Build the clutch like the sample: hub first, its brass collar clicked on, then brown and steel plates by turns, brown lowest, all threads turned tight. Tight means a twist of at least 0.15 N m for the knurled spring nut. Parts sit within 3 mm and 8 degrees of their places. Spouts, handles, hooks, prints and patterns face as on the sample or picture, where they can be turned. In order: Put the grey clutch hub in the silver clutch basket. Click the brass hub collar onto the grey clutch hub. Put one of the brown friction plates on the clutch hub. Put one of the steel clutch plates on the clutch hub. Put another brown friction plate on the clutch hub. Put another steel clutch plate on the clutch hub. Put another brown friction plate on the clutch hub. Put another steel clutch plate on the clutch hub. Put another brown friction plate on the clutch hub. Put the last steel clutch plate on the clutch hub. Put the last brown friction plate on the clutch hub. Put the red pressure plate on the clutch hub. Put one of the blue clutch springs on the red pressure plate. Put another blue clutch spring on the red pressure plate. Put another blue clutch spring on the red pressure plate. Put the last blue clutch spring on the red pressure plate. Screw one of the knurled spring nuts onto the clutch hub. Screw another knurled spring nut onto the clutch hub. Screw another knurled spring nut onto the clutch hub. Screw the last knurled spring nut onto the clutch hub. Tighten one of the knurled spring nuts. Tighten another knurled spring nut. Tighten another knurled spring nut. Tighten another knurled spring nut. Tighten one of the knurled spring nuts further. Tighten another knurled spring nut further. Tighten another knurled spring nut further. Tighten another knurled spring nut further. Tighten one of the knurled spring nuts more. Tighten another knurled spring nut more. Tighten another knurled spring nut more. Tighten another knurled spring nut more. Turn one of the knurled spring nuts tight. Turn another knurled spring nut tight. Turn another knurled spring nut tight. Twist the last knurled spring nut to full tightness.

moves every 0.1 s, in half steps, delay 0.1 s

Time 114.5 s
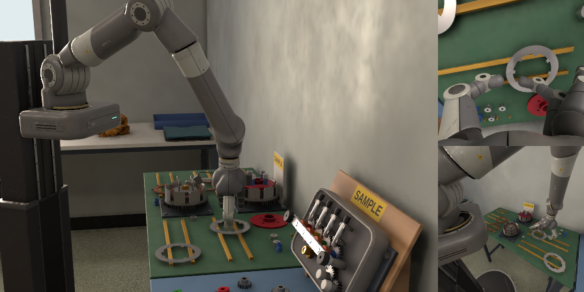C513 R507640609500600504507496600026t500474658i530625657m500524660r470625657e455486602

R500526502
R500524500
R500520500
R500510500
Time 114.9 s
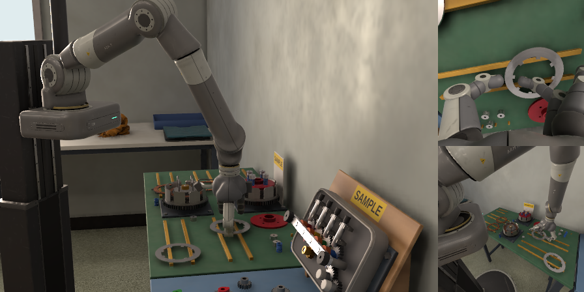C513 R506645610500600504507496600026t500474658i530625657m500524660r470625657e457490602

hold
hold
hold
Rt500505500m500495500
hold
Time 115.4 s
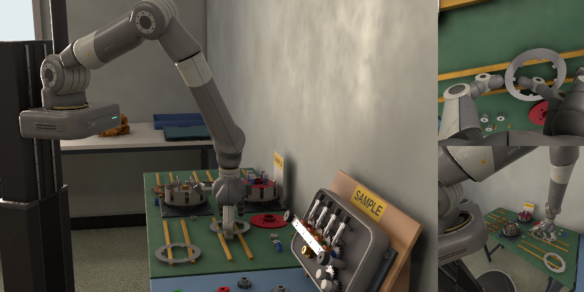C513 R506647610500600503507497600026t500474658i530625657m500524660r470625657e458491602

Rm500495500
Rt500503500m500495500
Rt500503500m500495500
Rt500499500m500499500
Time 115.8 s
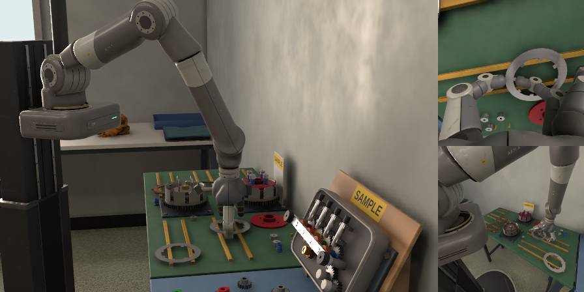C513 R506646610500600504507497600016t500479658i530625657m500518660r470625657e458491602

Rt500501498i500497503m500496497r500497503
Ri500493506r500493506
Rt500503498i500493506m500495498r500493506
Rt500503499i500494505r500494505
Ri500495504r500495504
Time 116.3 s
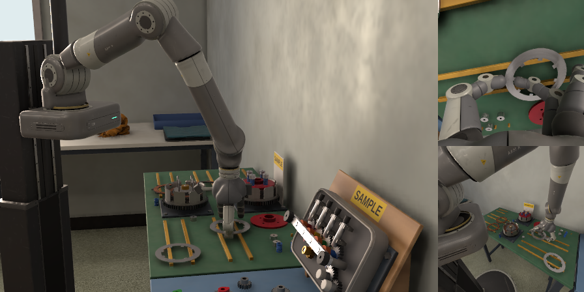C513 R506646610500600503507497600014t500479657i530619662m500516659r470619661e458491602

hold
hold
R500496500r500498501
R500490500
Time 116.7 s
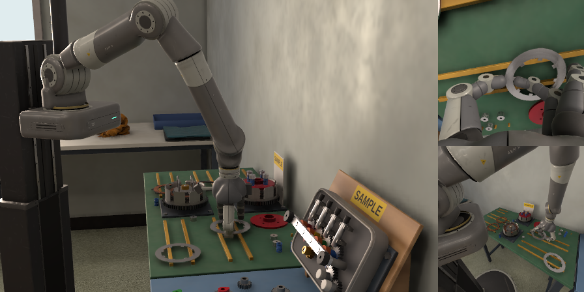C513 R506646610500600503507497600013t500479657i530615665m500516659r470615665e457491602

R500486500i500499501r500498501
R500484500
R500482500
R498478500500498500500t500502500i500502498m500495497
